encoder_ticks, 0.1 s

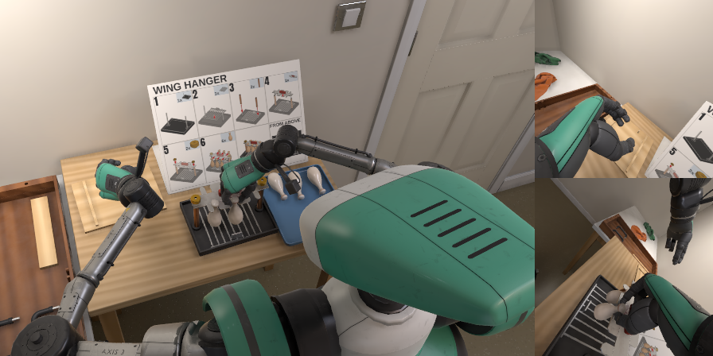R joints 65 24 -70 86 80 -60 -41, 495 47 131, 18 0 -98, -1 100 0, 6, tips 15 32 124, 15 62 126, 7 44 67, -10 42 59, -21 41 54. L joints 50 63 -57 111 18 -63 134, 597 282 215, 66 -38 -64, -49 -87 1, 29, tips 15 -24 124, 24 -69 125, 6 -69 125, -10 -40 66, -22 -40 60. Torso joints 358. Base. Camera -262 342 1166, 59 -29 -76, -36 -93 8
2786,2324,1250,3027,2956,1365,1576,6,15,32,124,15,62,126,7,44,67,-10,42,59,-21,41,54,2618,2765,1399,3308,2253,1333,3570,29,15,-24,124,24,-69,125,6,-69,125,-10,-40,66,-22,-40,60,358,0,0,2048

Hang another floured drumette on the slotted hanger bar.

2787,2309,1253,2992,2963,1366,1553,0,15,36,123,16,58,125,7,44,67,-10,41,59,-21,41,54,2618,2765,1399,3308,2253,1333,3570,29,15,-24,124,24,-68,125,7,-68,125,-10,-40,65,-21,-40,60,358,0,0,2048
